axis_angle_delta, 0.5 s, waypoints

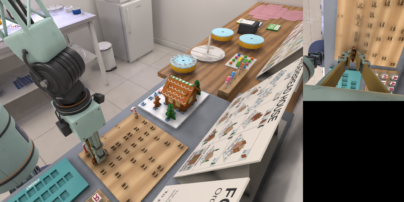R 286 -487 944, 0 0 -100, -1 -100 0, 18. Base. Camera 178 -880 1494, 52 53 -67, 67 -74 -6

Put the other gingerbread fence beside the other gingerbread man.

position: 0.0 0.0 0.3; rotation: -0.90 -0.42 0.11 0.2; gripper: 0.7
base: 0.0 0.0 0.0
